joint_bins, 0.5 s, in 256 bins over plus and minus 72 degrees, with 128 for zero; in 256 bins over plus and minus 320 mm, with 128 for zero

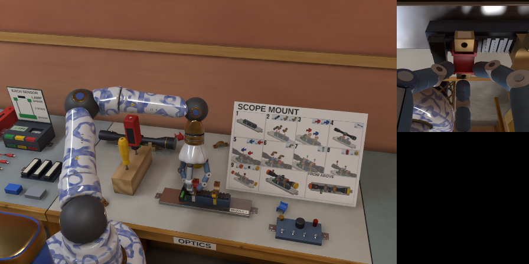R joints -29 66 -88 110 50 85 45, 367 -188 85, -30 1 -95, -49 -86 15, 20, tips 0 -20 147, 17 12 147, -11 7 144. Torso joints 487. Base. Camera -489 -423 915, 80 20 -57, 22 -98 -3

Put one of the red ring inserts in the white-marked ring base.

128 128 129 128 129 127 128 8 128 128 128 128 128 128 128 128 128 128 128 128 128
